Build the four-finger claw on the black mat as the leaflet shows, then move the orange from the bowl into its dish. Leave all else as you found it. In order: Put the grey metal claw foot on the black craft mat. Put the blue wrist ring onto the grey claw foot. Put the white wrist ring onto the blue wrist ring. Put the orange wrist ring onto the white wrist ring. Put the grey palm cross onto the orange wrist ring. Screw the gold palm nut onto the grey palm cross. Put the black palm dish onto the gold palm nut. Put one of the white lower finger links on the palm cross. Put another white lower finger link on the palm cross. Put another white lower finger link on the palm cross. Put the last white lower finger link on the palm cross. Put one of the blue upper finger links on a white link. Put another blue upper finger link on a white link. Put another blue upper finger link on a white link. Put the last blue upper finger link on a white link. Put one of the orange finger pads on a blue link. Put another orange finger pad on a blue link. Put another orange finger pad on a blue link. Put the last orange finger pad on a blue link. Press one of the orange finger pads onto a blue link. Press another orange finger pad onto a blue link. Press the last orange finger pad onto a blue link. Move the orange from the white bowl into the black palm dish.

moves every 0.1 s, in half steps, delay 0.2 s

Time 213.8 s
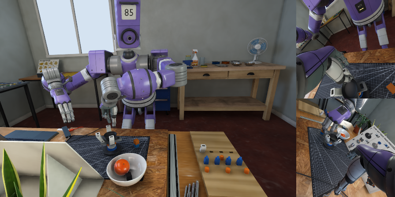C518 R398576427499600500563500422096t515488623i521606624m504606625r487607622e354561504 L458582418499600503551503414032t515476624i524429626m506430625r490460566e537529423

L602502477500472500500e593498537
L602504477501472498500e588498544
L600506478501472498500e576500544
L601508476499472497500e572500549
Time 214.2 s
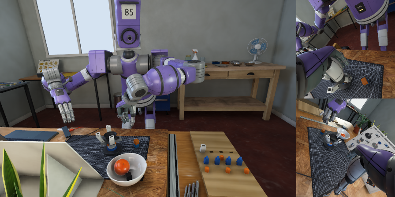C518 R399576427500600500563500422096t515488623i521606624m504606625r487607622e354562504 L480582413499600502568502427032t515476624i524429626m506430625r490460566e558528431

L603510475499472497500e564500549
L602510474500472500500e557500550
L601514476500472500500e551502549
L602516477499472497500
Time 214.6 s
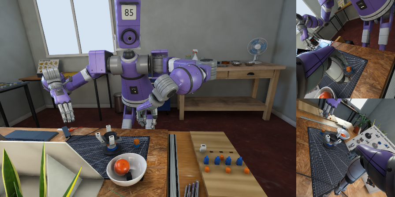C518 R398576427500600500563500422096t515488623i521606624m504606625r487607622e354562504 L502583407499600502582502443032t515476624i524429626m506430625r490460566e573529442

L602516477499474497500
L598518477498474499500
L598520477498472499500
L598522477501472498500e520500531
